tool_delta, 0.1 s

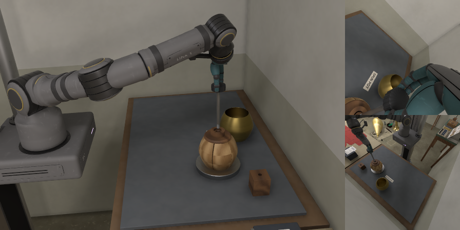R 115 384 920, 1 100 -1, 17 1 99, 34, tips 14 15 105, 18 62 105, 4 62 105. Base. Camera 694, -2 46 89, 100 5 0

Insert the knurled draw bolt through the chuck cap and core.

R501500508500500500485t502527492i499482495m500489497 B500500500
